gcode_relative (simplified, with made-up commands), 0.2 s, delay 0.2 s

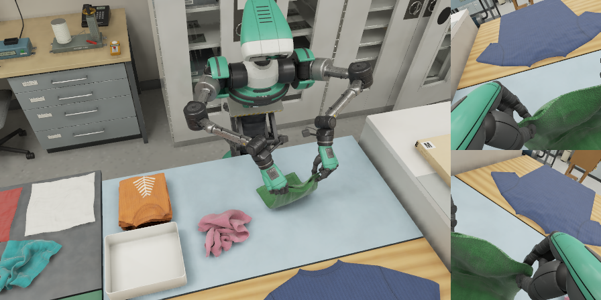R 675 -56 962, -15 27 -95, 96 27 -7, 0, tips 16 38 123, 17 58 125, 7 45 63, -10 42 56, -22 42 51. L 638 92 960, 2 -31 -95, -96 -28 8, 0, tips 16 -38 124, 16 -57 125, 7 -45 63, -10 -43 56, -22 -42 51. Base. Camera 1510 -416 2077, -69 12 -71, 17 98 -1

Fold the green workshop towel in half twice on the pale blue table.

T1 G91 G1 X-6.0 Y-1.6 Z-9.6 A0.7 B-2.7 C0.0 S0.0
T2 G91 G1 X-5.8 Y-1.3 Z-10.2 A0.7 B-2.7 C0.0 S0.0
